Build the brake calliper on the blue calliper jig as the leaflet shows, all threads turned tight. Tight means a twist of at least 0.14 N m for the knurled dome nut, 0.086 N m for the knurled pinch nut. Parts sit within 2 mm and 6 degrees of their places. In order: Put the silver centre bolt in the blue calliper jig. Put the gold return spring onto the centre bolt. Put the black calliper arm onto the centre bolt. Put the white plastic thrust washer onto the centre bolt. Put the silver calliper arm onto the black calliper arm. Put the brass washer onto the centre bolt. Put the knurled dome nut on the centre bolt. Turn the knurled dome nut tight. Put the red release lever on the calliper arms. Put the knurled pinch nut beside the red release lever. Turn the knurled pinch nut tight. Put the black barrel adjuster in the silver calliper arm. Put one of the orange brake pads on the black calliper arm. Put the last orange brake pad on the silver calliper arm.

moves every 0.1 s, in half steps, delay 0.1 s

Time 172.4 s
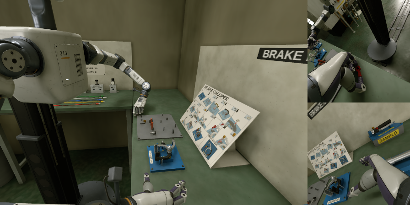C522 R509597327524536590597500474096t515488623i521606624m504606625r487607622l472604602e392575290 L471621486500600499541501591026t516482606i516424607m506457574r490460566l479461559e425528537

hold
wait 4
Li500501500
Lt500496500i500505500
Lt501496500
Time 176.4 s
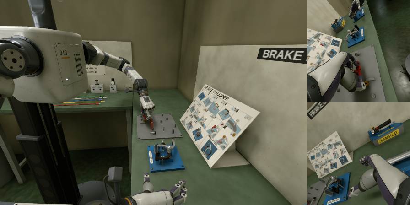C522 R509597327524536590597500474096t515488623i521606624m504606625r487607622l472604602e392575290 L488605441499600500449500586020t517478606i517429608m506455563r490458556l478458551e436534531

L528486428500458498500
L528486430500458498500
L526486427500458498500
L528484428500460500500
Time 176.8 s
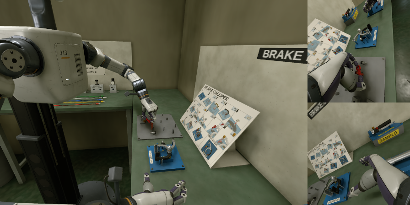C522 R509597327524536590597500474096t515488623i521606624m504606625r487607622l472604602e392575290 L494602427500600500426500568020t517478607i517429608m506455563r490458556l478458551e444545522

L528484428500460500500
L528486428500460500500e553542415
L526486427500460498500
L526486427502460498500
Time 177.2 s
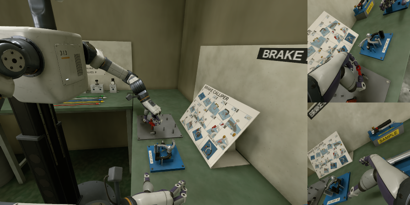C522 R509597327524536590597500474096t515488623i521606624m504606625r487607622l472604602e392575290 L499599412500600500411500545020t517478607i517429608m506455563r490458556l478458551e454555506

L526486425502460500500
L526486427500460500500
L526488433500462500500
L524494439500466500500
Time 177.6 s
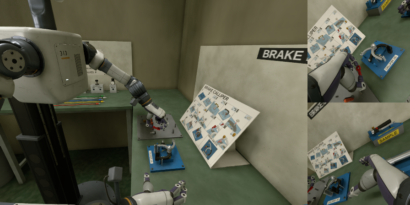C522 R509597327524536590597500474096t515488623i521606624m504606625r487607622l472604602e392575290 L505596398500600500402500518020t517478607i517429608m506455563r490458556l478458551e463561486

L519504451502468498500
L514516461502472498500e508506436
L508528474500478500500e501508456
L505534486500482500500
